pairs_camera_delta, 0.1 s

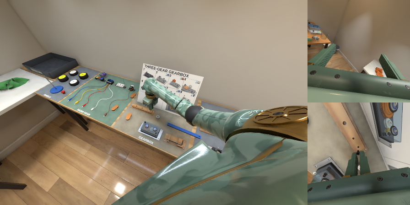R -18 39 744, 0 67 74, 63 -58 52, 7. L -637 208 -144, -97 21 -9, -23 -89 40, 110. Base. Head -31 48. Camera 640, 0 -66 -75

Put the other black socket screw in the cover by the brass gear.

R: position x=+2 y=-9 z=-29 rotation rx=-0.2 ry=+0.1 rz=+0.0 grip=-7 | L: position x=+0 y=+0 z=+0 | base forward=+0 left=+0 turn_left=+0.0 | head pan=+0.1 tilt=+0.0
